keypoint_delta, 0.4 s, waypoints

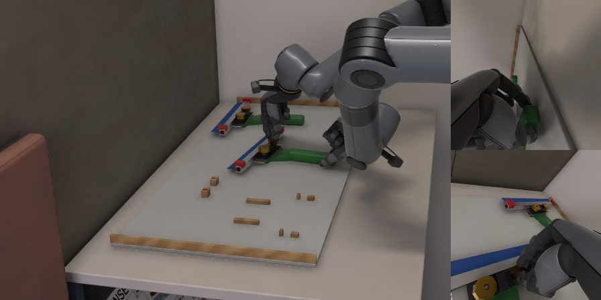R 83 596 1642, -2 100 3, -25 -3 97, 2, tips 14 37 123, 24 58 124, 6 53 122, -13 40 61. L 198 625 1553, -62 72 32, -28 18 -94, 10, tips 14 -28 123, 25 -65 125, 6 -45 63, -14 -43 56. Camera 650, -2 36 93, 100 5 0

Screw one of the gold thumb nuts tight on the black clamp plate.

R495496500498499506513499499t503500500i500500500m500505502r500500503 L499505500504499508498503489t507472490i498529487m500500500r500500500
